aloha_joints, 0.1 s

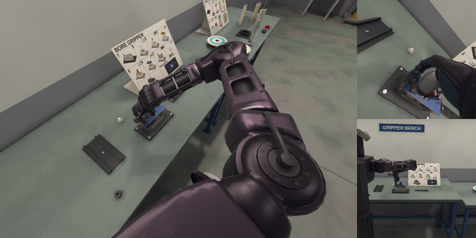R joints 86 46 -113 112 46 -52 68, 485 -122 98, -10 -3 -99, 95 28 -11, 29, tips 12 18 105, 20 60 105, 5 60 105, -9 33 55, -18 33 50. Torso joints 758. Base. Camera 108 -45 618, 45 -33 -83, -60 -80 0
[1.498, 0.809, -1.966, 1.953, 0.800, -0.903, 1.191, 0.37, 0.012, 0.018, 0.105, 0.020, 0.060, 0.105, 0.005, 0.060, 0.105, -0.009, 0.033, 0.055, -0.018, 0.033, 0.050, 0.758, 0.000, 0.000, 0.000]

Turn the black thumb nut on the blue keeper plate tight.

[1.500, 0.811, -1.968, 1.952, 0.800, -0.890, 1.168, 0.36, 0.012, 0.018, 0.105, 0.020, 0.060, 0.105, 0.005, 0.060, 0.105, -0.009, 0.033, 0.055, -0.018, 0.033, 0.050, 0.758, 0.000, 0.000, 0.000]
